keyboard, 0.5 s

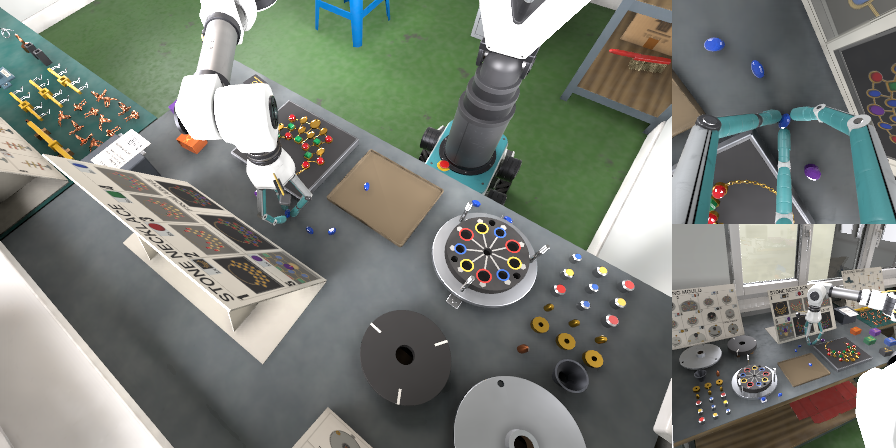R -150 655 375, 0 100 0, -100 0 10, 15, tips 0 -11 200, 13 8 200, -14 8 199. Base. Camera 668, -6 88 46, 100 7 0

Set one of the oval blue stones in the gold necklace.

> x15 thumb 0 5 -2 index -6 -4 -2 middle 7 -4 -2
